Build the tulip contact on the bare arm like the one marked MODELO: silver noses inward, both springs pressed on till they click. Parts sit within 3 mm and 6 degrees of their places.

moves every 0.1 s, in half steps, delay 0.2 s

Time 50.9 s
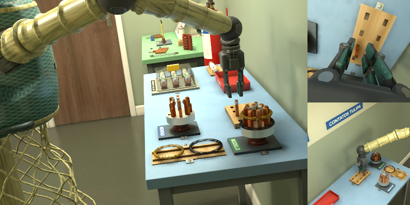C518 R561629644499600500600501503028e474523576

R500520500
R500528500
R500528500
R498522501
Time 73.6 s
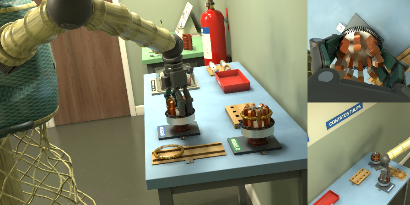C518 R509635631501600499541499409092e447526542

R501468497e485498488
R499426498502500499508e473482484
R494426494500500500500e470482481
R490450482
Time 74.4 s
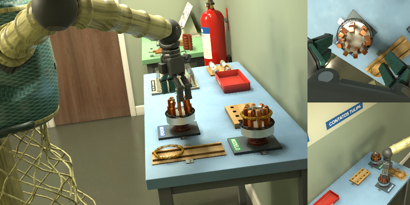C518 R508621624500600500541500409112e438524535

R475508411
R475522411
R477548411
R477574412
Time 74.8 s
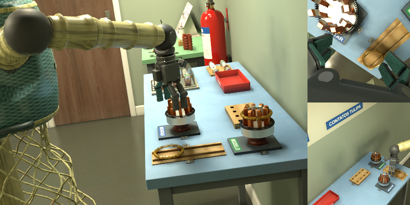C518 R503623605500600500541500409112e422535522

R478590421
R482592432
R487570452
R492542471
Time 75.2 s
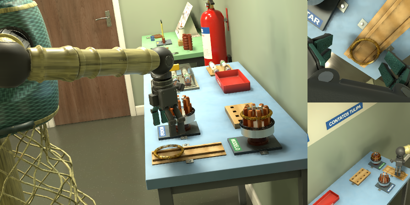C518 R498639587500600500541501409112e408551514

R496518489
hold
hold
hold
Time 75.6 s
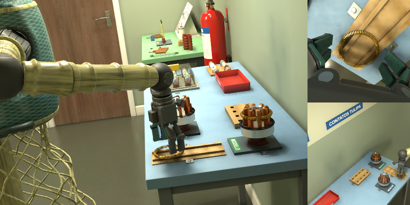C518 R496648580500600500541500409112e403558512

R497500499
R494506496
R495514498
R498520501
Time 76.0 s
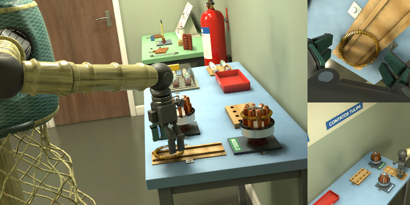C518 R496648580500600500541500409112e403558511

R501518502
R501512502
R500506500
R500504500502500499460
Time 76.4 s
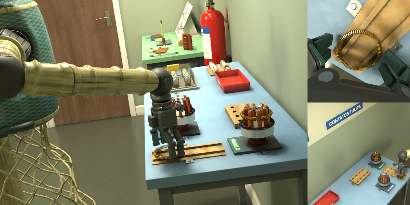C518 R496652580500600500541500409112e403558512

R501502502502500499460
R499500503500500500460
R499498503498500501460
R498496501499500498490
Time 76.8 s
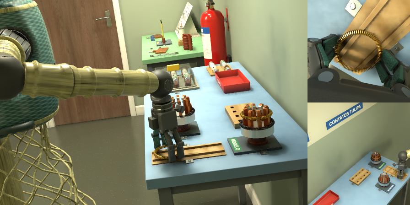C518 R496653580500600500541500409098e403558512

R500484500500500500490
R499468503500500500490
R503438514
R506414530
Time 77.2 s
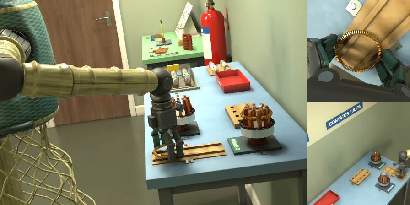C518 R496650580500600500541500409098e403559511

R514400557e534454513
R521400582
R525418601
R530440615
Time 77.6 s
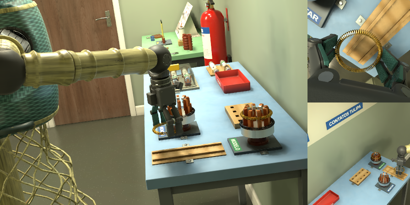C518 R498632588501600500541500409098e404555512

R529466619e597410565
R529488617e598432572
R527500605e586444569
R524502585e571460562
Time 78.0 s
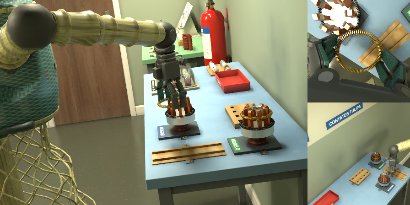C518 R504621613500600499541499409098e424533524

R517500560e547476543
R510500539e529488528
R505500520e513494512
Re503500501
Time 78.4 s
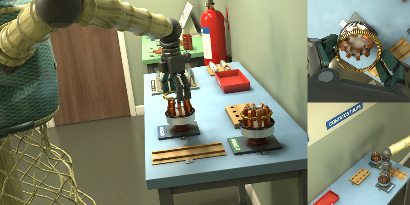C518 R509621629500600500541500409098e440523538

hold
hold
hold
hold
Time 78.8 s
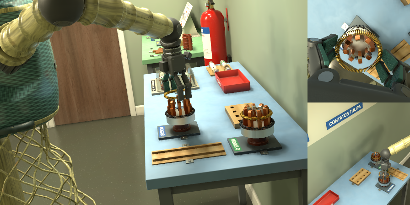C518 R509621631500600500541500409098e442522539

R498508501
R500516500
R500520500
R498520501
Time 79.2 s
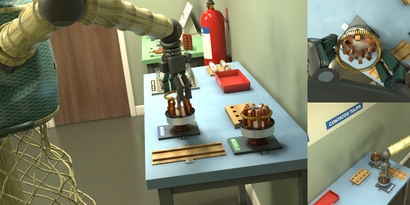C518 R509622631500600500541500409098e442522539

R498520501
R499520503
R501518502
R500516500
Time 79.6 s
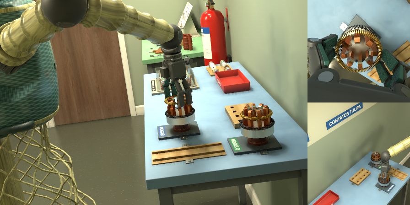C518 R509627631500600500541500409098e443523540

hold
R498502501
hold
hold
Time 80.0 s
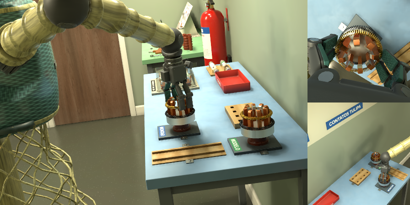C518 R509630631501600500541500409098e444524540

R498500501500500500510
R498498501500500500507
hold
hold
R501494502
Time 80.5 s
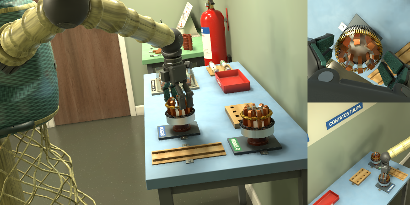C518 R509630631500600500541500409108e444524540

R501482502e497500499
R501474502e494498496
R498476501e492494496
R498484501e496496499
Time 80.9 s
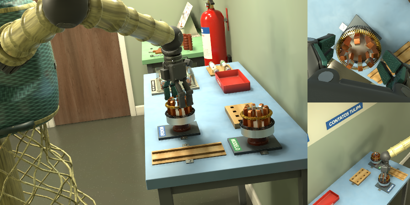C518 R509627631500600500541500409105e444524540

hold
R501498502
R501498502500500500477
hold
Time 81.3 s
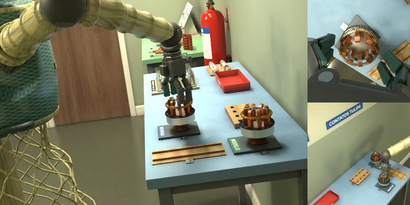C518 R509625631501600500541500409105e443523539

hold
R498500501
hold
hold
hold
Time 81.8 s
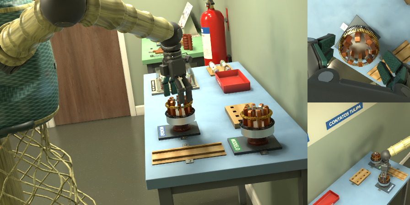C518 R509624631501600500541500409101e443523540

hold
hold
R500504500
R500506500
R501506502
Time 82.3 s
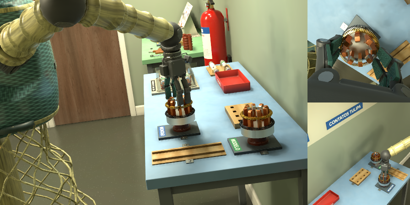C518 R509625631501600500541500409082e443523539

R501506502
hold
hold
R498512501
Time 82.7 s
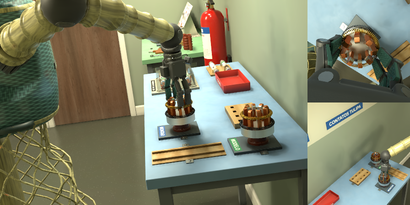C518 R509626631501600500541500409082e443523540

R498520501
R498526501501500502500
R500530500
R500534500
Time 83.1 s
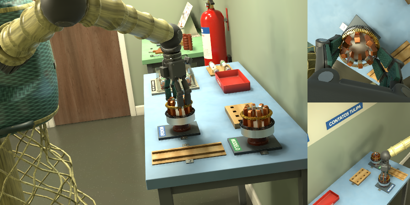C518 R509626631501600500541499409083e444523540

R500536500
hold
R499536498
hold
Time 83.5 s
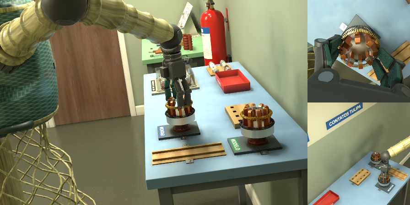C518 R509626631501600499541499409085e444522541

hold
R499524498503500501510e500516494
R499510498e498514494
R499484498e491502493
R500448500503500501515e481486490
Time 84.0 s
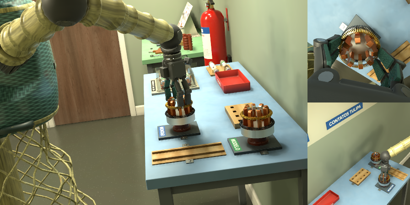C518 R509627631501600499541499409093e444523541

R497420503e478478491
R497408503e476474492
R499412503e476472493
R500422500e482476498
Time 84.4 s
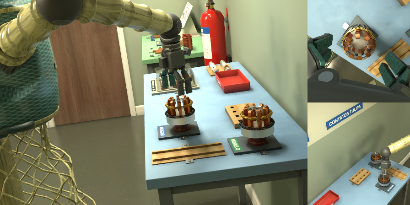C518 R509615631500600500541500409112e441521539

R500442500e487482500
R501464502e494490500
R501484502
hold
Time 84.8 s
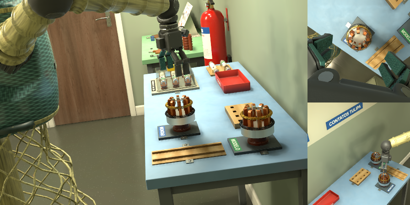C518 R509600631500600500541500409112e436516538

hold
hold
hold
hold
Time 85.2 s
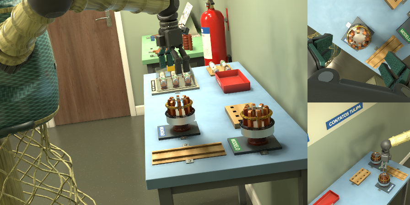C518 R509598631500600500541500409112e436516538

hold
hold
hold
hold
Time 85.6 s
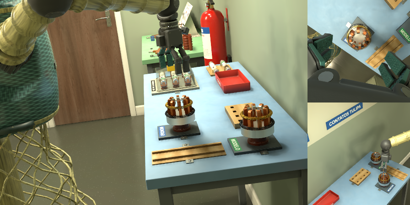C518 R509598631500600500541500409112e436516538

hold
hold
hold
hold
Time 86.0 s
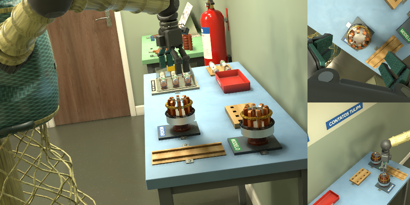C518 R509598631500600500541500409112e436516538

done
